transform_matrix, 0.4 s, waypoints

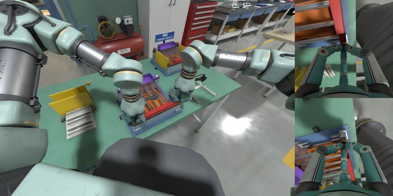R 492 -76 914, 1 0 -100, -100 7 -1, 7, tips 0 -11 146, 11 6 146, -10 6 146. L 332 114 914, 1 0 -100, -48 -88 0, 7, tips 0 11 146, 10 -7 147, -10 -6 146. Base. Camera 98 15 1335, 65 13 -75, 19 -98 0
right matrix: -0.067 -0.998 0.013 0.492 -0.998 0.067 0.000 -0.076 -0.001 -0.013 -1.000 0.914; gripper: 0.007; thumb: 0.000 -0.011 0.146; index: 0.011 0.006 0.146; middle: -0.010 0.006 0.146
left matrix: 0.880 -0.476 0.010 0.332 -0.476 -0.880 -0.003 0.114 0.010 -0.002 -1.000 0.914; gripper: 0.007; thumb: 0.000 0.011 0.146; index: 0.010 -0.007 0.147; middle: -0.010 -0.006 0.146
base: 0.000 0.000 0.000

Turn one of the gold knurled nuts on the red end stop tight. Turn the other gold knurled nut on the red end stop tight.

right matrix: -0.912 -0.411 0.004 0.492 -0.411 0.912 -0.004 -0.077 -0.002 -0.005 -1.000 0.901; gripper: 0.003; thumb: 0.000 -0.009 0.145; index: 0.008 0.004 0.145; middle: -0.007 0.004 0.145
left matrix: -0.006 -1.000 0.004 0.333 -1.000 0.006 0.003 0.115 -0.003 -0.004 -1.000 0.903; thumb: 0.000 0.012 0.147; index: 0.010 -0.005 0.147; middle: -0.010 -0.006 0.147
